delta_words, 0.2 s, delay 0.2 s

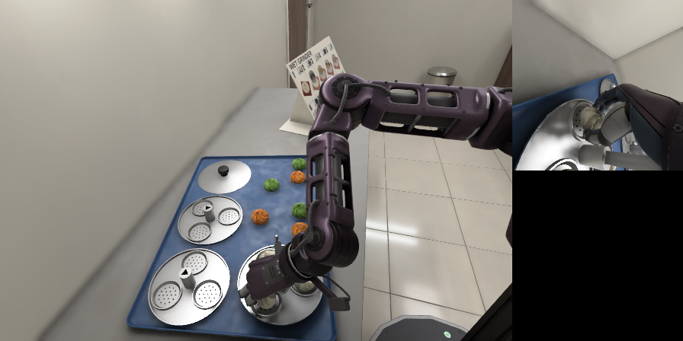R -30 509 269, -10 95 29, -97 -3 -25, 34, tips 13 15 104, 20 62 105, 5 61 105, -8 36 47, -18 35 43. Base. Camera 555, -6 61 79, 100 9 0

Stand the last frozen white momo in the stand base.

R down 5 open 6t501496501i500504500m500504500r500500500l500500500 B500500500
